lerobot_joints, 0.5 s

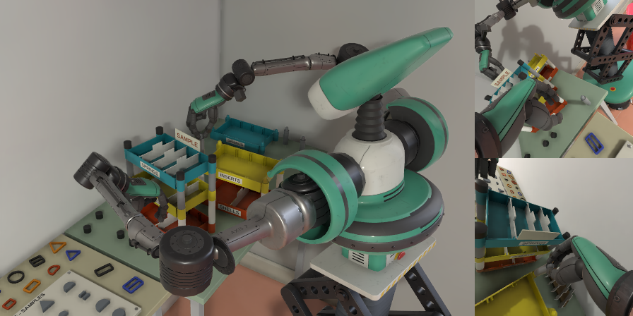R joints 118 24 -101 90 97 -47 15, 550 76 251, 5 7 -100, 60 79 8, 4, tips 15 35 124, 24 55 125, 6 55 125, -10 41 57, -22 41 51. L joints 83 91 -71 98 134 -92 -88, 381 381 195, 0 -10 -99, 12 99 -10, 24, tips 15 -27 124, 24 -66 126, 6 -67 125, -10 -41 66, -22 -39 59. Torso joints 221. Base. Camera -424 909 978, 59 -60 -53, -70 -72 3
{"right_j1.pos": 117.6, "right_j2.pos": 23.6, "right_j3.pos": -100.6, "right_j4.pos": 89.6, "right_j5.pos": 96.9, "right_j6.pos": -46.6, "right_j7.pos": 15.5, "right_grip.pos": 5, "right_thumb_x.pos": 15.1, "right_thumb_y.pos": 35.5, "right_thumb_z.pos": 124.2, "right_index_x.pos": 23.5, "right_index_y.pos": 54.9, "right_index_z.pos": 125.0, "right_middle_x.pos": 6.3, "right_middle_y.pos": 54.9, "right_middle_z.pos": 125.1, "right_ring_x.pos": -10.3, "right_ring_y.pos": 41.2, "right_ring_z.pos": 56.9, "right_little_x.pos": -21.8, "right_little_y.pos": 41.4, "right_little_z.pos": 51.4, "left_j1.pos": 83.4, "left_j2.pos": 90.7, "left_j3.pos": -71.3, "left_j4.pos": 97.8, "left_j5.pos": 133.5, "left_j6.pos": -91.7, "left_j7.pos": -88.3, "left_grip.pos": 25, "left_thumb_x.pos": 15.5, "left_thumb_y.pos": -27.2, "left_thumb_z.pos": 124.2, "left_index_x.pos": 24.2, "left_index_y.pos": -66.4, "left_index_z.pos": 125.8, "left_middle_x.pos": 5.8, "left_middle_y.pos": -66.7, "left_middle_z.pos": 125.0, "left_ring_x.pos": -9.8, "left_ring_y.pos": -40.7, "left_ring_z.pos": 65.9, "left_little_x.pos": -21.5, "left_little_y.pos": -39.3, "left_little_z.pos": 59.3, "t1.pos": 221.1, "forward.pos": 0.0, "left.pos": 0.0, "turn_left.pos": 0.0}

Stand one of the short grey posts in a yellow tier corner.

{"right_j1.pos": 116.4, "right_j2.pos": 24.1, "right_j3.pos": -101.5, "right_j4.pos": 90.8, "right_j5.pos": 94.6, "right_j6.pos": -44.5, "right_j7.pos": 16.7, "right_grip.pos": 0, "right_thumb_x.pos": 15.6, "right_thumb_y.pos": 43.0, "right_thumb_z.pos": 122.2, "right_index_x.pos": 22.5, "right_index_y.pos": 50.1, "right_index_z.pos": 123.6, "right_middle_x.pos": 6.1, "right_middle_y.pos": 51.8, "right_middle_z.pos": 123.8, "right_ring_x.pos": -10.2, "right_ring_y.pos": 43.2, "right_ring_z.pos": 56.0, "right_little_x.pos": -21.3, "right_little_y.pos": 40.8, "right_little_z.pos": 52.0, "left_j1.pos": 83.4, "left_j2.pos": 90.7, "left_j3.pos": -71.3, "left_j4.pos": 97.8, "left_j5.pos": 133.5, "left_j6.pos": -91.7, "left_j7.pos": -88.3, "left_grip.pos": 25, "left_thumb_x.pos": 15.5, "left_thumb_y.pos": -27.2, "left_thumb_z.pos": 124.3, "left_index_x.pos": 24.1, "left_index_y.pos": -66.4, "left_index_z.pos": 125.8, "left_middle_x.pos": 5.8, "left_middle_y.pos": -66.7, "left_middle_z.pos": 124.9, "left_ring_x.pos": -9.8, "left_ring_y.pos": -40.7, "left_ring_z.pos": 66.1, "left_little_x.pos": -21.1, "left_little_y.pos": -39.1, "left_little_z.pos": 58.6, "t1.pos": 221.0, "forward.pos": 0.0, "left.pos": 0.0, "turn_left.pos": 0.0}
